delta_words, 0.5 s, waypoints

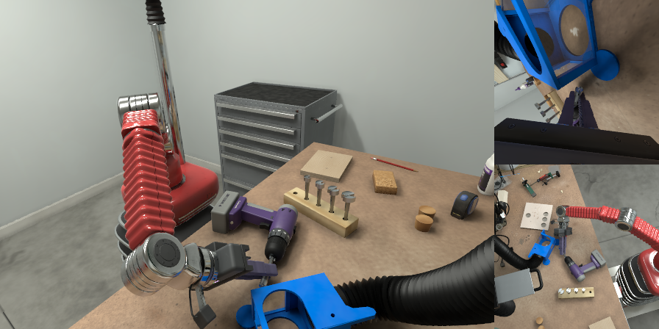R 23 496 460, 67 58 46, -72 65 23, 11. Camera 524, -2 45 89, 100 5 0

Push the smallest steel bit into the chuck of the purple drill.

R left 2 near 5 tipaway 0 close 11
